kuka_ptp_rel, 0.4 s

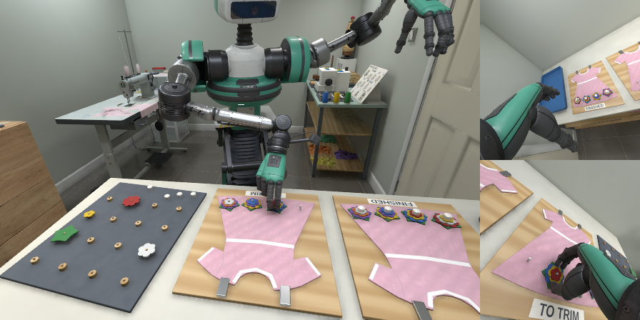R joints 84 13 -98 90 -140 91 -71, 524 14 835, 3 -1 -100, 89 -45 3, 35, tips 15 22 125, 24 71 125, 6 72 125, -10 41 63, -22 40 57. L joints 17 110 19 103 106 -77 19, 446 396 1220, 0 0 -100, -100 0 0, 96, tips 15 12 123, 21 -106 124, 4 -106 125, -13 -107 122, -28 -104 102. Torso joints 247. Base. Camera 1083 -152 1264, -89 10 -45, 13 99 -3

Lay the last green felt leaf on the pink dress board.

R: PTP_REL {A1 1.38, A2 1.11, A3 0.90, A4 1.86, A5 1.17, A6 1.22, A7 -0.54}
R: GRIP(34.9)
R: SET_index({index_x 0.0, index_y 1.5, index_z 0.0})
R: SET_middle({middle_x 0.0, middle_y 1.5, middle_z 0.0})
R: SET_ring({ring_x 0.1, ring_y -0.8, ring_z 2.4})
R: SET_little({little_x 0.6, little_y 0.1, little_z 1.4})
L: PTP_REL {A1 0.05, A2 -0.01, A3 0.00, A4 0.04, A5 -0.01, A6 -0.03, A7 0.03}
